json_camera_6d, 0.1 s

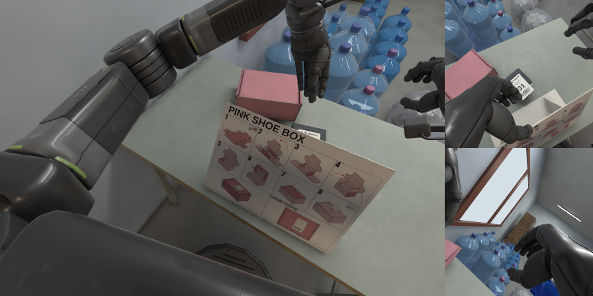R 384 -120 429, 14 -14 98, 15 -98 -16, 31, tips 15 24 124, 21 69 125, 4 70 126, -12 70 122, -27 72 109. L 211 -122 475, 7 94 34, -55 32 -77, 50, tips 15 -14 125, 21 -80 125, 4 -79 125, -13 -80 122, -27 -82 109. Base. Head 17 56. Camera 668, 0 -56 -83
{"right": {"position": [0.384, -0.120, 0.429], "rotation": [-0.979, -0.171, 0.113, 0.152, -0.976, -0.156], "gripper": 0.031, "thumb": [0.015, 0.024, 0.124], "index": [0.021, 0.069, 0.125], "middle": [0.004, 0.070, 0.126], "ring": [-0.012, 0.070, 0.122], "little": [-0.027, 0.072, 0.109]}, "left": {"position": [0.211, -0.122, 0.475], "rotation": [0.830, 0.135, -0.541, -0.554, 0.317, -0.770], "gripper": 0.050, "thumb": [0.015, -0.014, 0.125], "index": [0.021, -0.080, 0.125], "middle": [0.004, -0.079, 0.125], "ring": [-0.013, -0.080, 0.122], "little": [-0.027, -0.082, 0.109]}, "base": [0.000, 0.000, 0.000], "head": [0.299, 0.980]}

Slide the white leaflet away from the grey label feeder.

{"right": {"position": [0.385, -0.121, 0.431], "rotation": [-0.979, -0.171, 0.112, 0.153, -0.976, -0.153], "gripper": 0.031, "thumb": [0.015, 0.025, 0.125], "index": [0.021, 0.069, 0.126], "middle": [0.004, 0.070, 0.126], "ring": [-0.012, 0.070, 0.122], "little": [-0.027, 0.072, 0.109]}, "left": {"position": [0.212, -0.123, 0.477], "rotation": [0.830, 0.135, -0.541, -0.554, 0.316, -0.770], "gripper": 0.051, "thumb": [0.015, -0.014, 0.125], "index": [0.021, -0.080, 0.125], "middle": [0.004, -0.079, 0.125], "ring": [-0.013, -0.080, 0.122], "little": [-0.027, -0.082, 0.109]}, "base": [-0.014, 0.003, -0.012], "head": [0.299, 0.979]}
